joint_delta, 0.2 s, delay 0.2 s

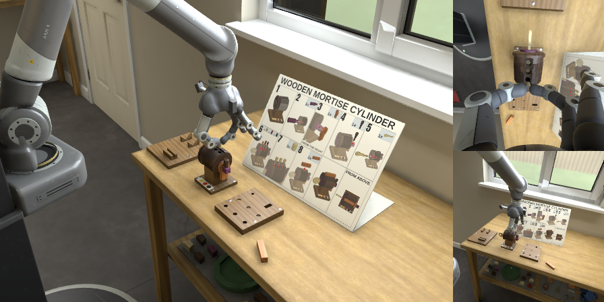R joints 25 18 -11 111 -12 60 -41, 462 -274 944, 0 0 -100, 97 -22 0, 3, tips 0 -15 158, 30 106 171, 0 11 161, -30 109 170. Torso joints 693. Camera -364 -1014 1597, 64 56 -52, 66 -75 0

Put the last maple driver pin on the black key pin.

R507492503522525460499497t500504498i500500500m500495498r500502498
